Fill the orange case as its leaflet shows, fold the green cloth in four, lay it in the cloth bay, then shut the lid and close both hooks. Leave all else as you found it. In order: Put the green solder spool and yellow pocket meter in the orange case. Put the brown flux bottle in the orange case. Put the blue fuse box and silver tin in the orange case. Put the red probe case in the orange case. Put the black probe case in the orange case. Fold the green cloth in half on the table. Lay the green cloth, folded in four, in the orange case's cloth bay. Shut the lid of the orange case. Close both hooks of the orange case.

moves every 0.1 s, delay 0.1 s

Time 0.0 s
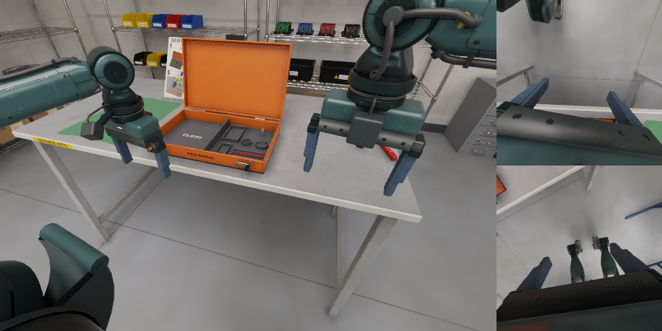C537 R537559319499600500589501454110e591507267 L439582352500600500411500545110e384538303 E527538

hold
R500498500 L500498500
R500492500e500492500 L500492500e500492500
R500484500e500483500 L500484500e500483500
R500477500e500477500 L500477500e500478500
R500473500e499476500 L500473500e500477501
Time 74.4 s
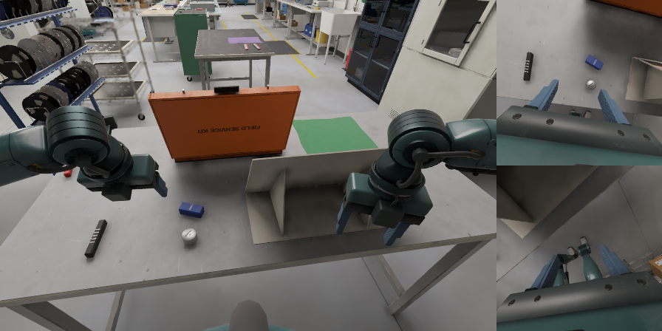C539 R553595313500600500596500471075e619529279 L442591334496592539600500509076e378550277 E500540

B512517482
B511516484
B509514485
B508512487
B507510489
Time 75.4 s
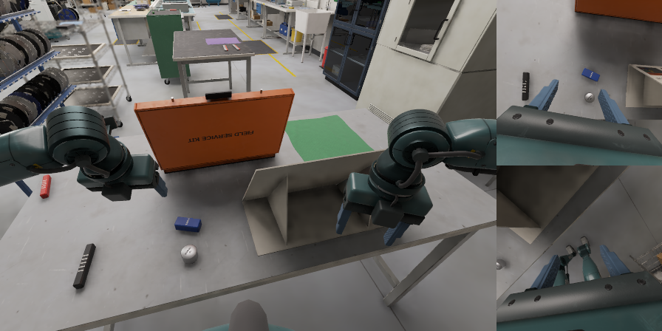C539 R553595313500600500596500471075e619529279 L442591334496592539600500509076e378550279 E500540

hold
hold
L504509505497515503500
L508518511495531506497
L509523514493539507500
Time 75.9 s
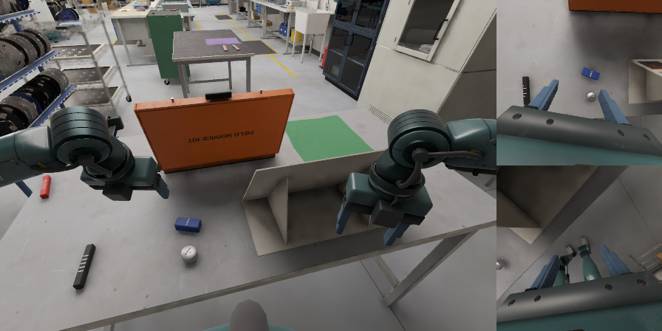C539 R553595313500600500596500471075e619529279 L443593336499593536600503494076e378550279 E500540

L510524514493541508496
L510524513493543508500
L510524513493544508500
L508524514493543508500
L508525514493543508496
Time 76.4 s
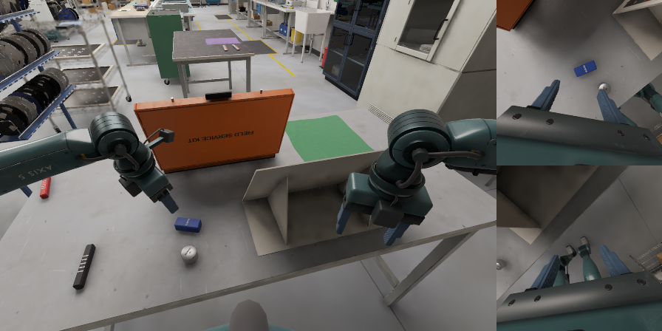C539 R553595313500600500596500471075e619529279 L448606343508598519566509426071e383553285 E500540

L508524513493543508500
L508524513493543508500
L506521512494538508500
L505517510496531506500
L502509506498518503500
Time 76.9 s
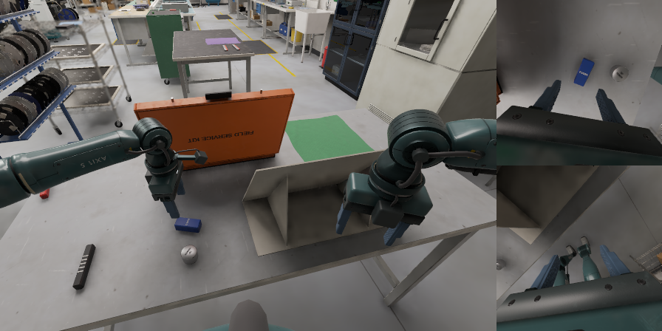C539 R553595313500600500596500471075e619529279 L451618349502600501498501400067e395556296 E500540

L500503502499507501500
hold
hold
hold
L501509498500500500496
L502519495e500504499
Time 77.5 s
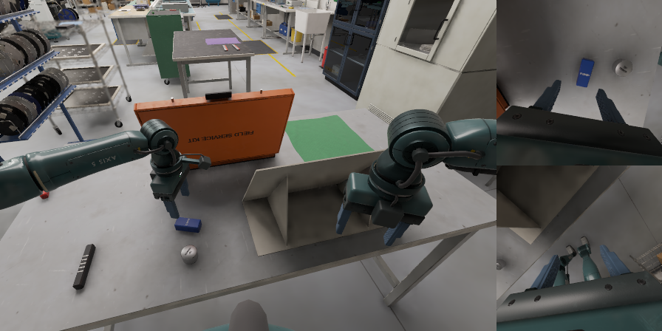C539 R553595313500600500596500471075e619529279 L452620350500600500487500401067e399557298 E500540

L502527492500500501500
L502528492501500501496
L502527494
L501523497500500500496
L501519499
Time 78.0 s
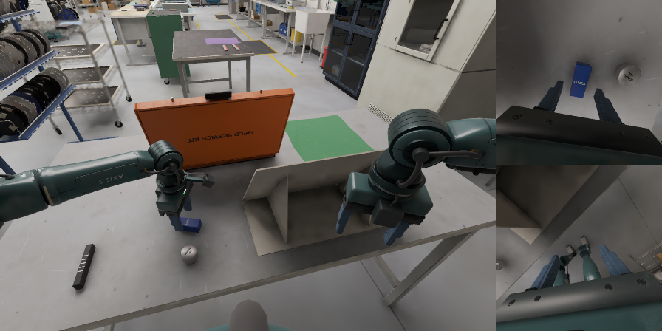C539 R553595313500600500596500471075e619529279 L453632347499600500486500401059e399561297 E500540

L501516500500500499497
L500509500
hold
hold
L500500500500500500496
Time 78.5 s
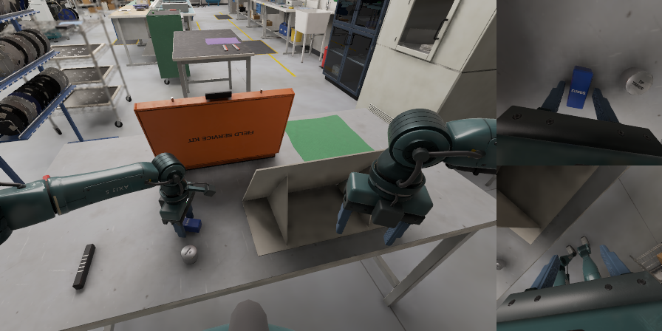C539 R553595313500600500596500471075e619529279 L453639347500600500487500401052e400564297 E500540

hold
L500500500500500500496
hold
L500500500500500500496
hold
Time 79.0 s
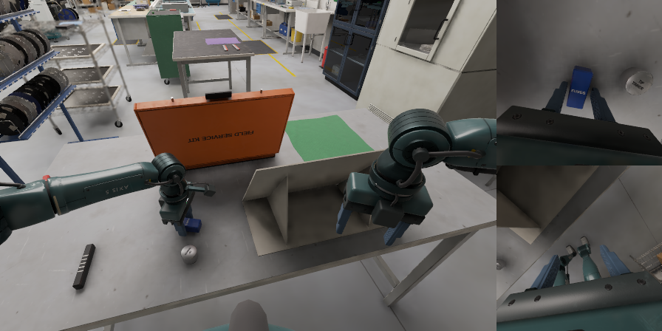C539 R553595313500600500596500471075e619529279 L453639347500600500487500401044e400564297 E500540

L500500500500500500496
hold
L500500500500500500496
hold
L500500500500500500496
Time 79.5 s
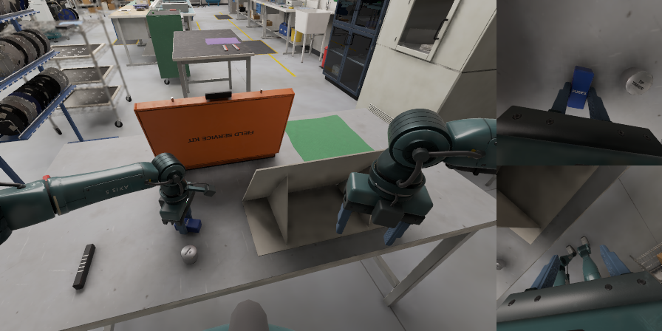C539 R553595313500600500596500471075e619529279 L453639347500600500487500401032e400564297 E500540

hold
L500500500500500501496
hold
L500500500500500500500
hold
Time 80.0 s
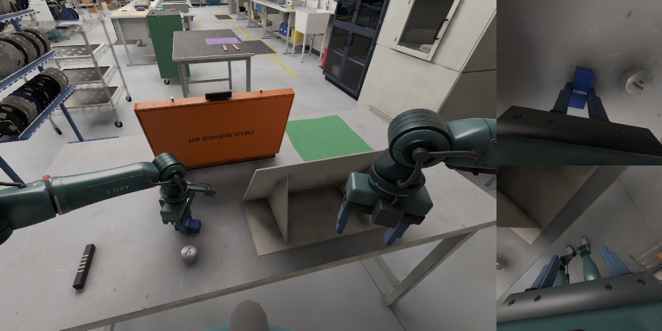C539 R553595313500600500596500471075e619529279 L453639347499600500487500401029e401564297 E500540

hold
L500500500500500500510
hold
hold
hold
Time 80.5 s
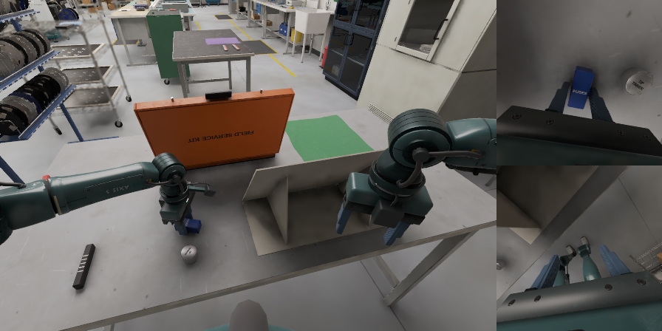C539 R553595313500600500596500471075e619529279 L453639347500600500487500401039e400564297 E500540

L501498500
L503494499
L504493499500500500496
L502496500
L501499500500500500496
